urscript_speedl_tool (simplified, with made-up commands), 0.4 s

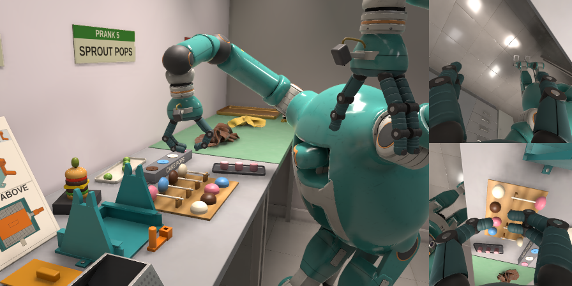R -56 256 881, 13 99 8, -99 12 11, 21, tips 0 -20 129, 12 19 131, -12 19 131. L 242 116 533, 0 100 0, -35 0 94, 126, tips 0 75 145, 12 -74 147, -12 -74 147. Base. Camera 1283, 1 26 97, 100 -3 0

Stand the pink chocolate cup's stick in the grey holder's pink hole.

right: speedl(in_tool([-0.006, 0.035, 0.032, 0.06, 0.02, 0.72]), a=5)
right: rq_move(211)
right: set_thumb([0.000, 0.000, 0.000])
right: set_index([0.000, 0.000, 0.000])
right: set_middle([0.000, 0.000, 0.000])
left: speedl(in_tool([0.000, 0.000, 0.000, 0.00, 0.00, 0.00]), a=5)
left: rq_move(0)
left: set_thumb([0.000, 0.000, 0.000])
left: set_index([0.000, 0.000, 0.000])
left: set_middle([0.000, 0.000, 0.000])
set_base([0.000, 0.000, 0.000])
